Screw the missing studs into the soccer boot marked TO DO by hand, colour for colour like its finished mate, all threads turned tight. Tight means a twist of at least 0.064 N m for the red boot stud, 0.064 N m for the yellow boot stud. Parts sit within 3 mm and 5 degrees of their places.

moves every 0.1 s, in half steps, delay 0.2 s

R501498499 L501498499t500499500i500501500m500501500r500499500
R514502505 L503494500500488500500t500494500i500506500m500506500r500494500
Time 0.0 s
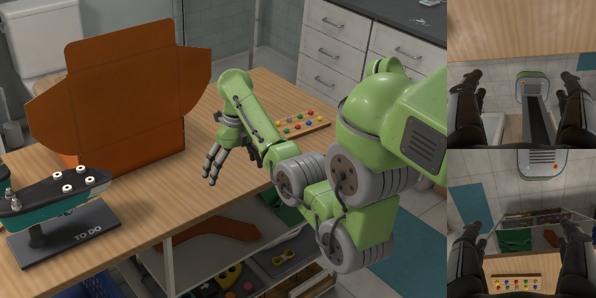C536 R602713532500600500414500449126t518426647i518574647m482574647r482426647e639678471 L508712516500600500586500551126t518574647i518426647m482426647r482574647e542665448

R532506516 L506488503500470500500t500488500i500512500m500512500r500488500
R545508526 L516484509500448500500t500489500i500512500m500512500r500488500
R549508527 L532482519500426500500t500491500i500511500m500511500r500489500
R549508527 L548488531500408500500t500494500i500511500m500511500r500489500
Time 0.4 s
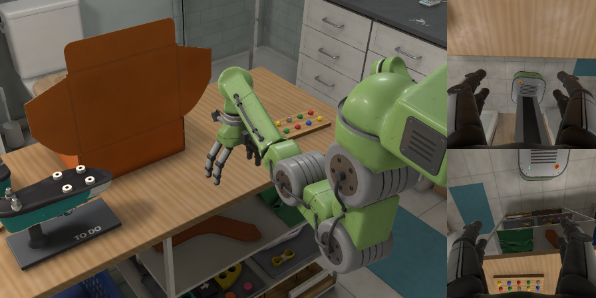C536 R607714535500600500414500449126t518426647i518574647m482574647r482426647e640678471 L510711517500600500574500567111t518563647i518437647m482437647r482563647e542665449

R547508526 L558496544500396500500t500495500i500511500m500511500r500489500
R545506526 L565506551499390499500t500495500i500511500m500511500r500489500
R543506524 L567512555501388499500t500493500i500511500m500511500r500489500
R542506523 L562514553501388499500t500492500i500511500m500511500r500489500
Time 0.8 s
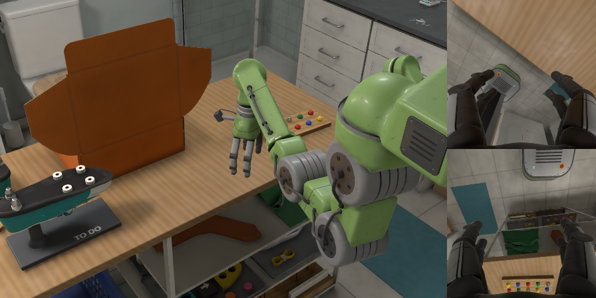C536 R617715541500600500414500449126t518426647i518574647m482574647r482426647e641679473 L521710525500600500512500599091t518556647i518449647m482449647r482551647e545668456

R539506520 L559516551501388499500t500492500i500511500m500511500r500489500e519516538
R534506519 L555514549501388499500t500491500i500512500m500512500r500488500
R533504518 L552514547503388500500t500491500i500512500m500512500r500488500
R532504516 L551514545503386500500t500491500i500512500m500512500r500488500
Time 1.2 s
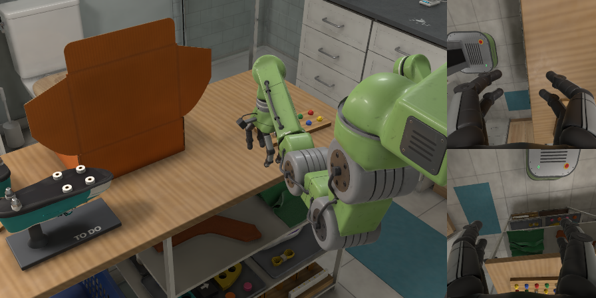C536 R625717546500600499414499449126t518426647i518574647m482574647r482426647e642680475 L533713537501600500437501577068t518546647i518462647m482462647r482538647e549672464

R529504513 L551516542503386500500t500490500i500513500m500513500r500487500
R524504512 L548514540503388500500t500488500i500511500m500511500r500489500
R520502511 L545514534503390500500t500488500i500506500m500506500r500494500
R516502507 L540516527503400500500t500487500i500504500m500504500r500496500
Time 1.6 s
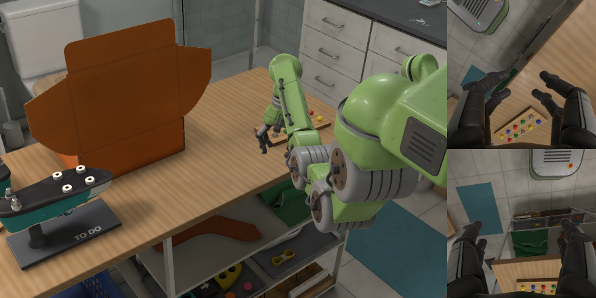C536 R631718550500600500414500449126t518426647i518574647m482574647r482426647e643680477 L544717547500600501400500508042t518534647i518476647m482476647r482524647e553675472

R513500504 L533516520503418500500t500496499i500507498m500507498r500493498
R509500503 L522516512503444500500t500487496i500522492m500521492r500479492
R506498500 L513514504501464499500t500498499i500501499m500501499r500499499
R501498499 L504510498501482499500t500490498i500509497m500509497r500491497
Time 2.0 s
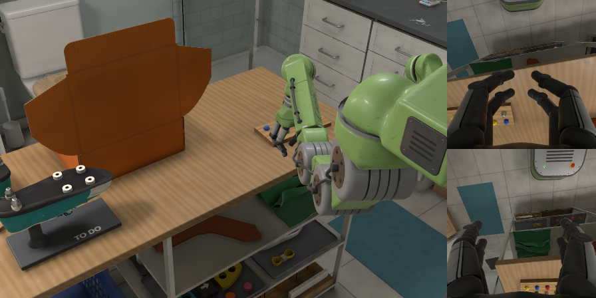C536 R634719551500600500414500449126t518426647i518574647m482574647r482426647e643680479 L551720552498600502413499451021t518523646i518486645m482486645r482514645e557676476

L500504497t500502502i500488504m500488504r500512504
hold
R500498497
Lm500496501r500504501
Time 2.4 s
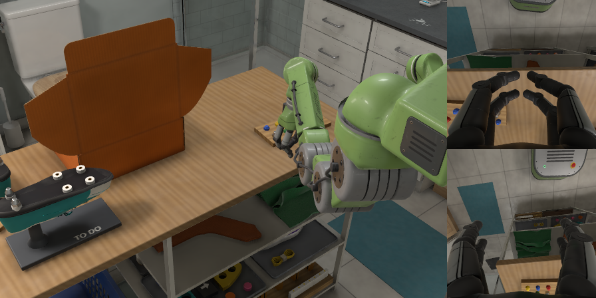C536 R634719552500600500414500449126t518426647i518574647m482574647r482426647e643680479 L552722552499600502417500444018t518518646i518484646m482484646r482516646e557677476

hold
hold
R500496494 L498498493
hold
R498498496
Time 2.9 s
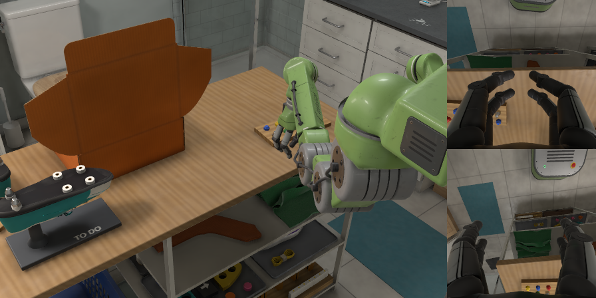C536 R634719552500600500414500449126t518426647i518574647m482574647r482426647e643680479 L552722552499600502417500444024t518520647i518480647m482480646r482520646e557677475

hold
hold
hold
B505496499
B514490498
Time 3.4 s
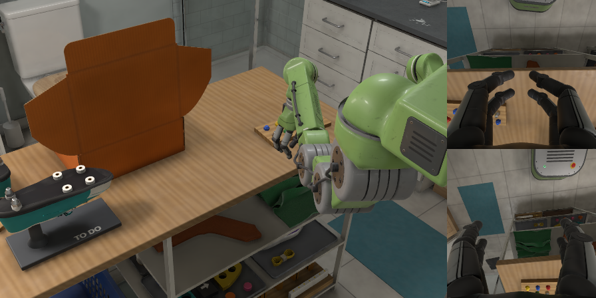C536 R634719551500600500414500449126t518426647i518574647m482574647r482426647e643680479 L552722552499600502417500444024t518520647i518480647m482480646r482520646e557677475

B524483498
B533478497
B541472496
B547467494
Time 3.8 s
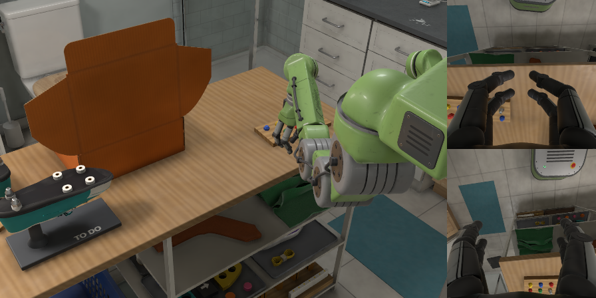C536 R636718561500600500414500449126t518426647i518574647m482574647r482426647e644680489 L553721561499600503417501445024t518520647i518480647m482480646r482520646e558677486

L500500503 B551464494
B553463494
B555462494
B554462494
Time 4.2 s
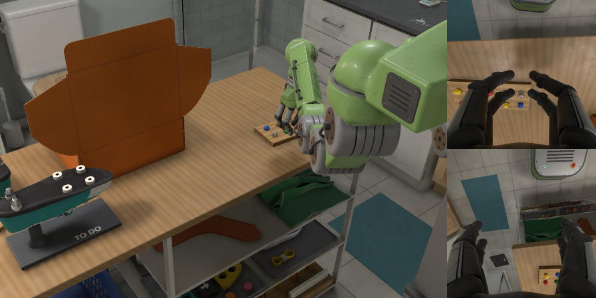C536 R640719587500600500413500451126t518426647i518574647m482574647r482426647e647680514 L557722589499600502416500446024t518520647i518480647m482480646r482520646e561677512

B552464494
B547467495
B541471495
B534476496
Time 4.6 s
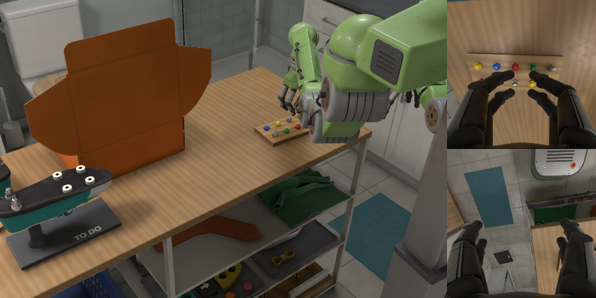C536 R645719613500600499412500452126t518426647i518574647m482574647r482426647e651680539 L562722616499600502415500447024t518520647i518480647m482480646r482520646e564677539

B526482497
B517489498
B507495499
hold
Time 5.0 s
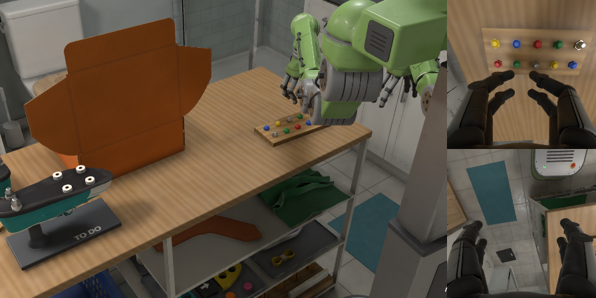C536 R648719626500600499412500453126t518426647i518574647m482574647r482426647e653680552 L565722631499600502414500448024t518520647i518480647m482480646r482520646e567678553

hold
hold
hold
hold
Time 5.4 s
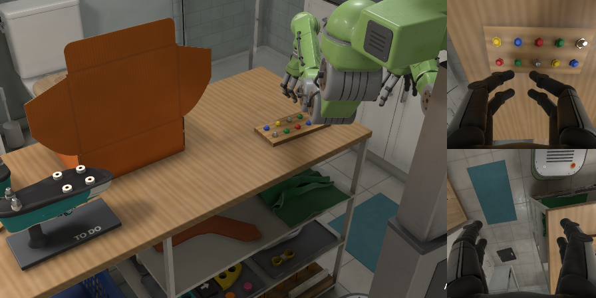C536 R648718625500600500412500453126t518426647i518574647m482574647r482426647e653680553 L565721630499600502414500448024t518520647i518480647m482480646r482520646e567677554

hold
hold
hold
hold
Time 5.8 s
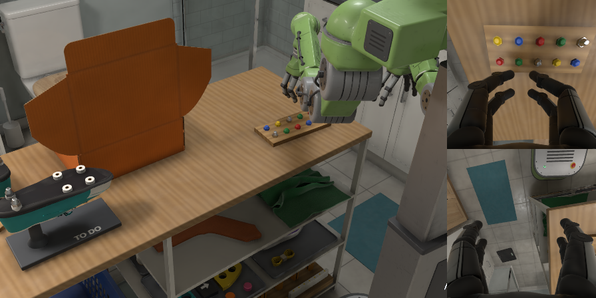C536 R648719626500600500412500453126t518426647i518574647m482574647r482426647e653680553 L565722631499600502414500448024t518520647i518480647m482480646r482520646e567677554

hold
L511502505
L524508512
L539512520
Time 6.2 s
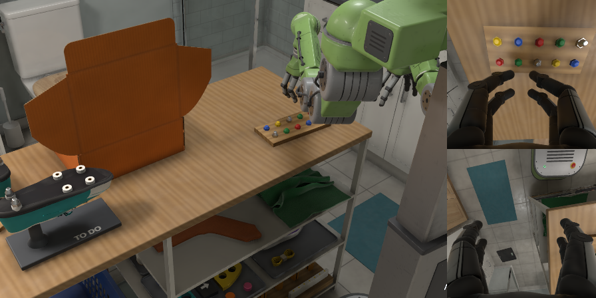C536 R648719626500600500412500453126t518426647i518574647m482574647r482426647e653680553 L566722631499600502414500448024t518520647i518480647m482480646r482520646e567677554

L547514523
L543512521
L531510513
L516504507501498499500
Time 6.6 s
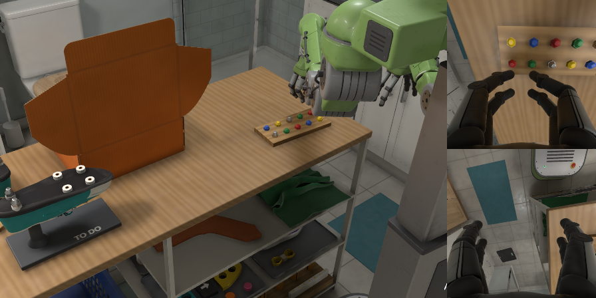C536 R648719626500600500412500453126t518426647i518574647m482574647r482426647e653680553 L575725636499600501414500448024t518520647i518480647m482480646r482520646e571673558

hold
hold
hold
L501516496501500501500
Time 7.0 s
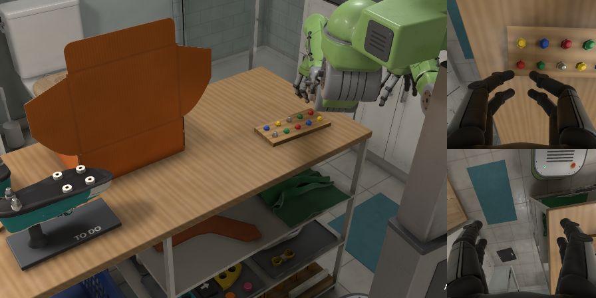C536 R648719626500600500412500453126t518426647i518574647m482574647r482426647e653680553 L577726637499600502415500448024t518520647i518480647m482480646r482520646e572672559

L503536497
L504548496
L501542499
L500536497
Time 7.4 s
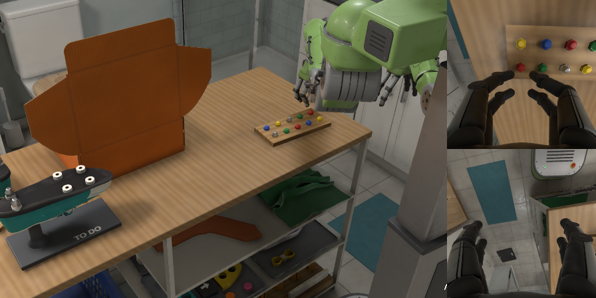C536 R648719626500600500412500453126t518426647i518574647m482574647r482426647e653680553 L577732637499600502415500448024t518520647i518480647m482480646r482520646e573674559

L500526497
L500516497
L500510497t500497500i500503500m500503500r500498500
L498506496t500495500i500505500m500505500r500495500
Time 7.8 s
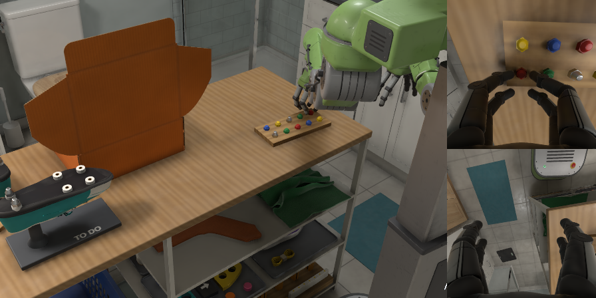C536 R648719626500600500412500453126t518426647i518574647m482574647r482426647e653680553 L577739637499600502415500448024t518520647i518480647m482480646r482520646e573674558

L498504496t500495500
Lt500495500i500505500m500505500r500495500
Lt500498499i500504499m500503499r500497499
Lt500495498i500507498m500506498r500495498
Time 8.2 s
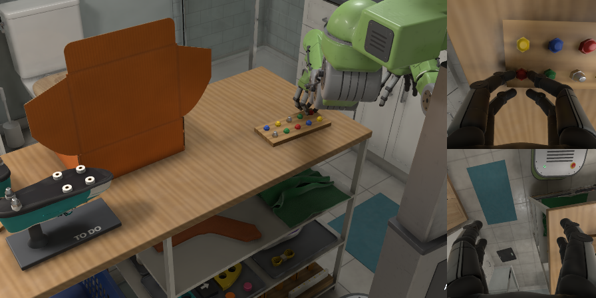C536 R648719626500600500412500453126t518426647i518574647m482574647r482426647e653680553 L578739637499600502415500448016t518516647i518483647m482485647r482515647e573674559

Lt500496498
Lt500495499i500507498m500505499r500495499
Lm500503499r500497499
hold
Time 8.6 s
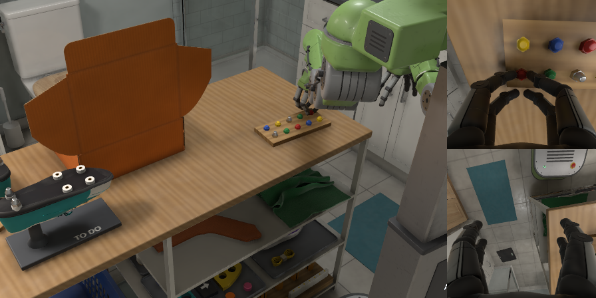C536 R648719626500600500412500453126t518426647i518574647m482574647r482426647e653680553 L578739637499600502415500448015t518515646i518484646m482490645r482510645e573674559

L498500496
L498496496
L498488496
L498478496
L493470490501492501500
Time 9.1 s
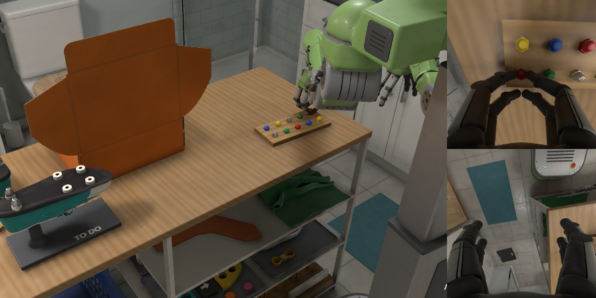C536 R648719626500600500412500453126t518426647i518574647m482574647r482426647e653680553 L577738637499600502415500448014t519515647i518484646m482492644r482509644e573674558

L481468479501484501500
L458474460500474500500
L436480442500466500500
L414486424499460499500
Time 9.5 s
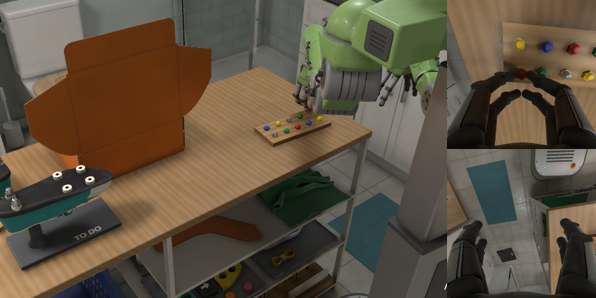C536 R648719626500600500412500453126t518426647i518574647m482574647r482426647e653680553 L573732634498600503421500439014t519515647i518484646m482492644r482509644e571679555

L406486413499456499500
L400486408497454500500
L398486407497454500500
L398488407497454500500
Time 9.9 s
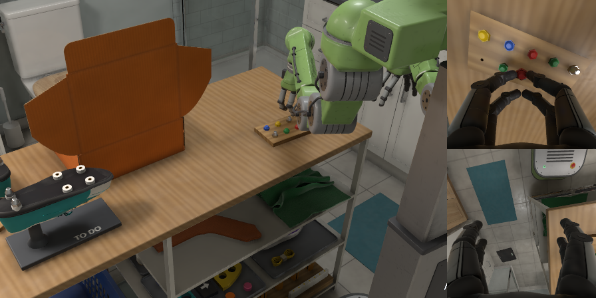C536 R648719626500600500412500453126t518426647i518574647m482574647r482426647e653680553 L555729617498600503442501418014t519515647i518485646m482492644r482509644e563689542

L398494407497452500500
L401498406497452500500
L401500404497454500500
L401502404497454500500
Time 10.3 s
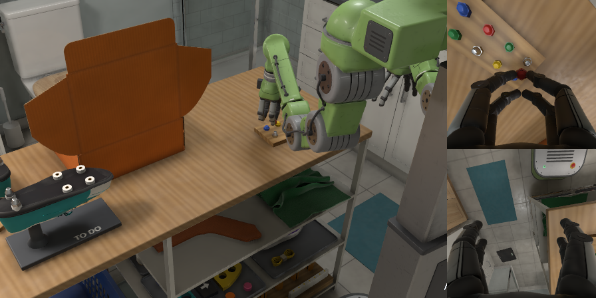C536 R648719626500600500412500453126t518426647i518574647m482574647r482426647e653680553 L534728598498600502472502404014t519515647i518485646m482492644r482509644e556694528

L401504404497454500500
L401506404499452501500
L403506405499452501500
L404506406497454500500
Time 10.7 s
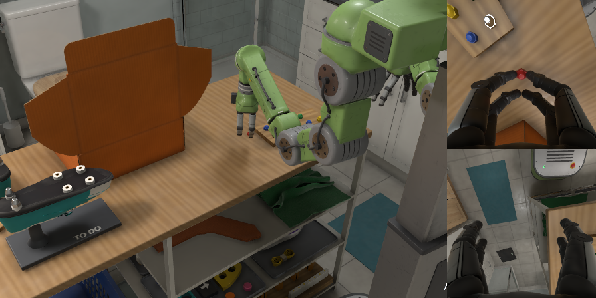C536 R648719626500600500412500453126t518426647i518574647m482574647r482426647e653680553 L514728579498600502505502400014t519515647i518485646m482492644r482509644e551695517

L405506405497454500500
L405500405499454501500
L405494405499454501500
L407484406499454501500
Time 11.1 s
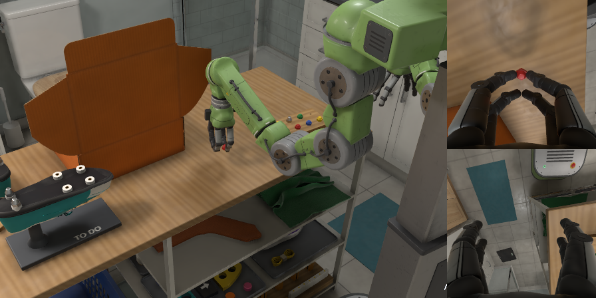C536 R648719626500600500412500453126t518426647i518574647m482574647r482426647e653680553 L495729560498600501537501407014t519515647i518485646m482492644r482509644e546696510

L411474408497454500500
L414462410497452500500
L418450414499454501500
L421440417499454501500
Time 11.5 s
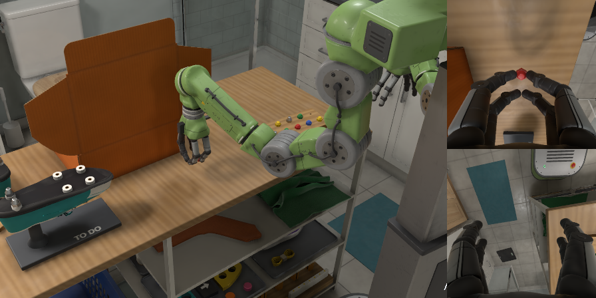C536 R647719626500600500412500453126t518426647i518574647m482574647r482426647e653680553 L476724542499600499565500424014t519515647i518485646m482492644r482509644e538690506

L424432420499454501500
L429426421499454501500
L431424424499454501500
L430424425499454501500
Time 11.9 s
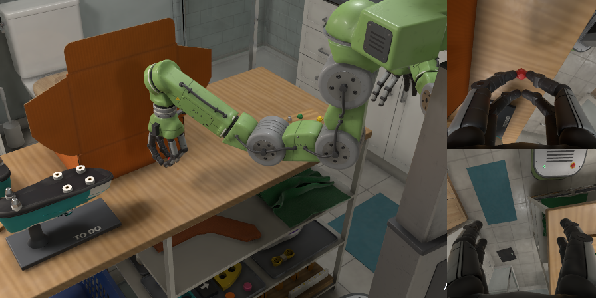C536 R647719626500600500412500453126t518426647i518574647m482574647r482426647e653680553 L460711525499600499586500450014t519515647i518485646m482492644r482509644e528677502

L430426425499454501500
L429430424499454501500
L427434423499454501500
L424442423500456503500
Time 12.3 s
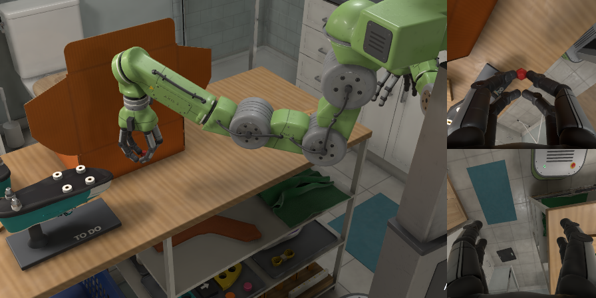C536 R647719626500600500412500453126t518426647i518574647m482574647r482426647e653680553 L445696510500600498598499481014t519515647i518485646m482492644r482509644e515662498

L422450423500456503500
L424462426500454503500
L432474433499456501500
L448494448500464503500
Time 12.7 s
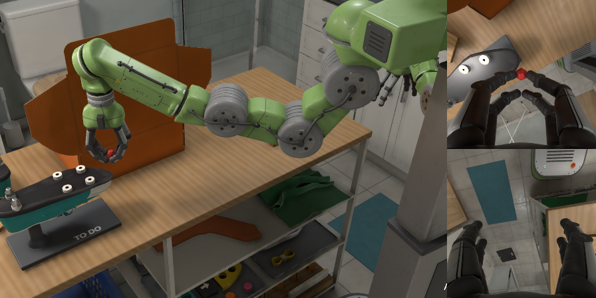C536 R647718626500600500412500453126t518426647i518574647m482574647r482426647e653680553 L428686494501600498599499514014t519515647i518485646m482492644r482509644e500651492

L465510464499472504500
L484518482499482504500
L497516494500490503500
hold
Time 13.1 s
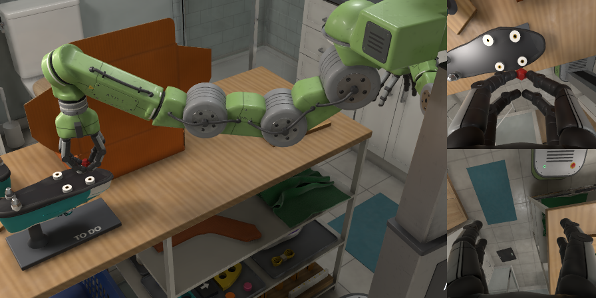C536 R647718626500600500412500453126t518426647i518574647m482574647r482426647e653680553 L419687486502600498594499534014t519515647i518485646m482492644r482509644e491650488

L504504498499498501500
hold
hold
hold
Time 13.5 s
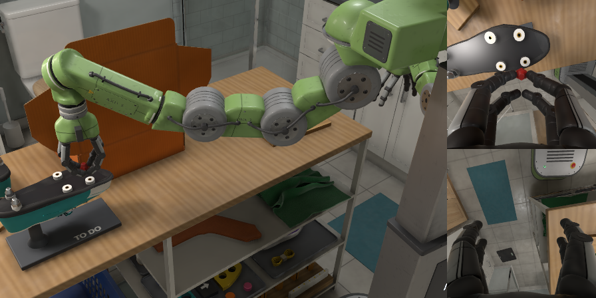C536 R647719626500600500412500453126t518426647i518574647m482574647r482426647e653680553 L419689486501600498593500537014t519515647i518485646m482492644r482509644e492652488

hold
L506496503
L509496503
hold
hold
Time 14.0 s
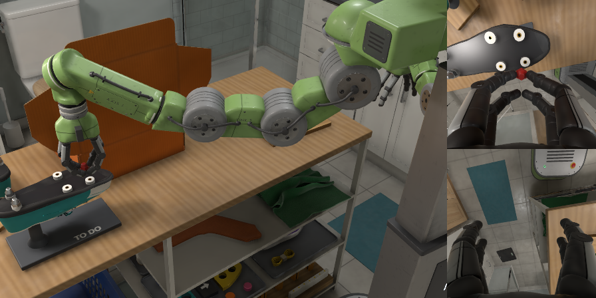C536 R647719626500600500412500453126t518426647i518574647m482574647r482426647e653680553 L420689486501600498593500537014t519515647i518485646m482492644r482509644e492652488

Lt500495498
hold
L503502503
L506520511
L508536518e506526508
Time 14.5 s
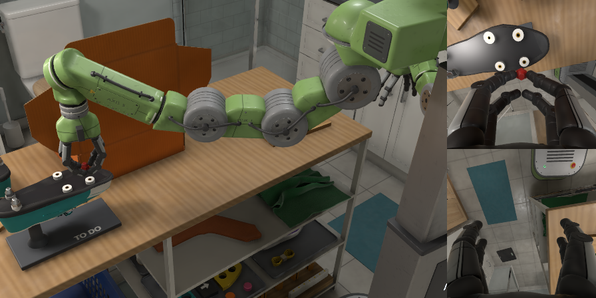C536 R647719626500600500412500453126t518426647i518574647m482574647r482426647e653680553 L420689486501600498593500537014t519514647i518484646m482492644r482509644e492653488

L506538514e507524507
L503526506e504514501
L504518501e501510499
L504512498e501506499
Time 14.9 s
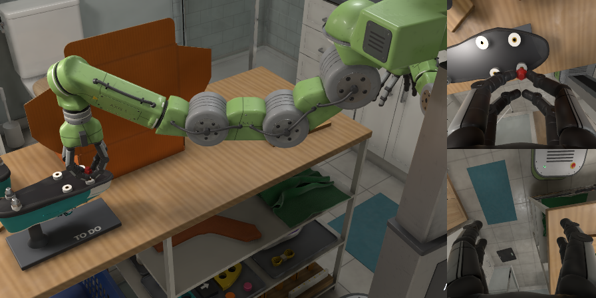C536 R647719626500600500412500453126t518426647i518574647m482574647r482426647e653680553 L420695489501600498593500537014t519514647i518484647m482492644r482509644e493657489

L504508498501500501500e500504497
L504506498
L503504500
L503504500
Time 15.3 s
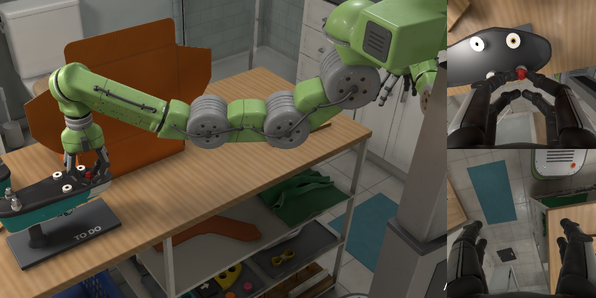C536 R647719626500600500412500453126t518426647i518574647m482574647r482426647e653680553 L420698489501600498593500537014t519514647i518484647m482492644r482509644e494658489

hold
hold
L496502499499548499500t500493497i500509497m500503499r500497499
L487502499496596499500t500490496i500513496m500506498r500493498
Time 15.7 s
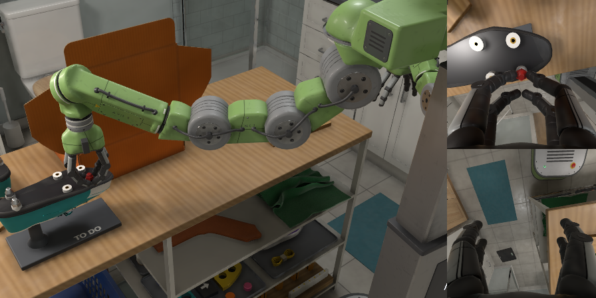C536 R647719626500600500412500453126t518426647i518574647m482574647r482426647e653680553 L420699489500600498593500537013t518514647i518485646m482492644r482509644e494659489

L484504502494618500500m500507498
L485504505496620502500t500489496m500506498r500494498
L487506507496622502500t500489496
L488506510497620503500t500490496i500510496m500504498r500496498
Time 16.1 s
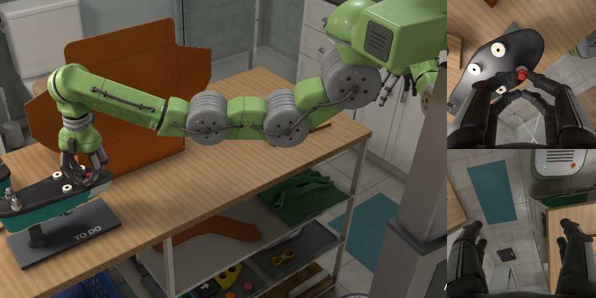C536 R648719626500600500412500453126t518426647i518574647m482574647r482426647e653680553 L417699489498600496593501464012t518515647i518486646m482494644r482506644e493655490

L490506513497620503500i500509497m500503498r500497498
L492506514499620501500t500491497i500508498m500502499r500498499
L495506517499620501500r500497499
L499506518501620501500t500489496i501510497m500505498r500495498
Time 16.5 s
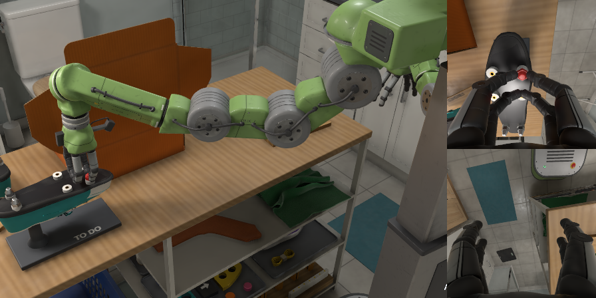C536 R648719626500600500412500453126t518426647i518574647m482574647r482426647e653680553 L415699492494600498534500406013t519515647i518486646m482494644r482507644e494653491

L503506517501622501500
L506506517501622501500i501509497m500504498r500496498
L509506517500622500500t499490496i501509497
L512506514500622500500i501509497m500503499r500497499
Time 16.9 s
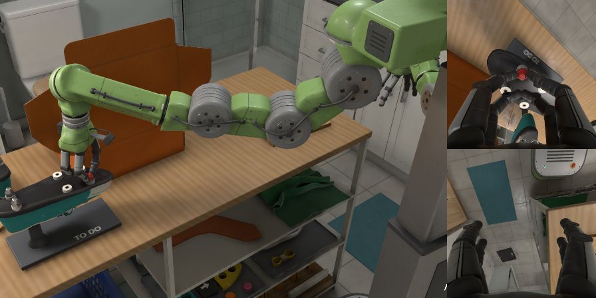C536 R648719626500600500412500453126t518426647i518574647m482574647r482426647e653680553 L415699495494600504451501413013t519515647i518486646m482494644r482507644e494651490

L514506511501622501500t499491497i501509497r500498499e503494500
L517506508501622501500i501510497r500497499e503504500
L519506507501620501500t500491497i501512496m500504498r500496498e501506501
L520504502501620501500e501500501
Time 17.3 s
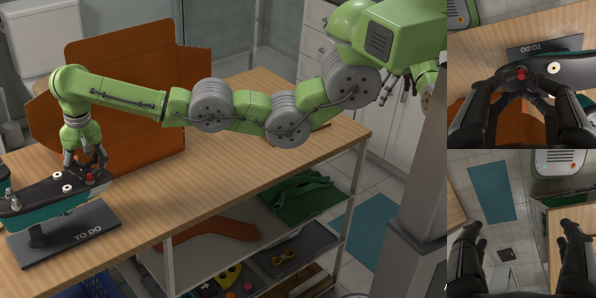C536 R648719626500600500412500453126t518426647i518574647m482574647r482426647e653680553 L418699497498600507402500480013t519514646i518485646m482494644r482507644e495648490

L520504499503622500500t500493497i501511497m500503499r500497499e500500500
L518506495500622500500i501510497m500502499r500498499e500502500
L517506491500622500500i501509497m500501499r500499499e499504501
L514504488500622500500t499495498i501510497e500504500
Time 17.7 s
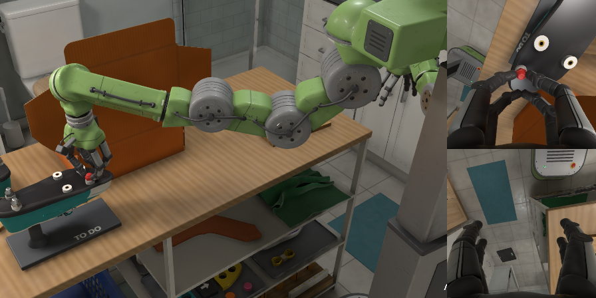C536 R647719626500600500412500453126t518426647i518574647m482574647r482426647e653680553 L421699497504600506420499560013t519513646i518484647m482494644r482507644e495648491

Re500502500 L511504486501622499500i501510497e499496499
L508504486501614499500i501509497m500502499r500498499e499498499
L505504489501574499500t500498499i500503499m500501500r500499500
L504502496t501500500i500499500m500499500r500501500
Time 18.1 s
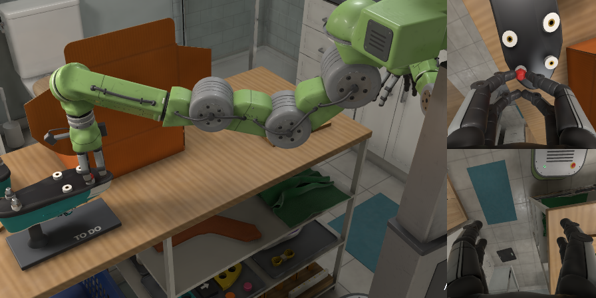C536 R647718626500600500412500453126t518426647i518574647m482574647r482426647e653680553 L423699494506600501492500600013t518513646i518484647m482493644r482507644e495647491

L504496501500496500500t501501500
L504492504500474500500t500502500i500498500m500498500r500502500
L502492507501436499500t500503500i500498500m500497500r500503500
L499492513501402499500t500504500i500496500m500495500r500505500
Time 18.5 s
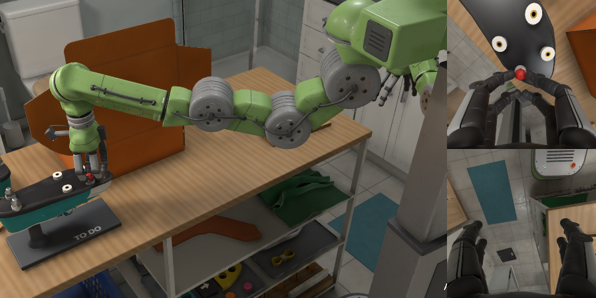C536 R647719626500600500412500453126t518426647i518574647m482574647r482426647e653680553 L423699494506600501497500600017t519514646i518482647m482492644r482508644e495648491

L496494513499386499500
L493496513499382499500t500503500i500499500m500493502r500506502
L490498510500380500500i500501500m500493502r500506502
L489498509500380500500m500494502r500506502
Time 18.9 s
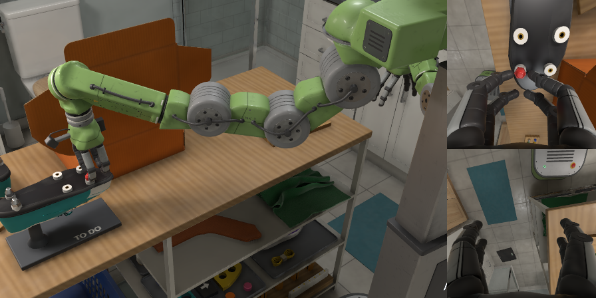C536 R647718626500600500412500453126t518426647i518574647m482574647r482426647e653680553 L421698497505600505429500570024t519518646i518478647m482487644r482513644e494652491

L487498505500380500500m500496501
L486496500500382500500r500503501
L487498496500380500500m500498501
L488496492500380500500
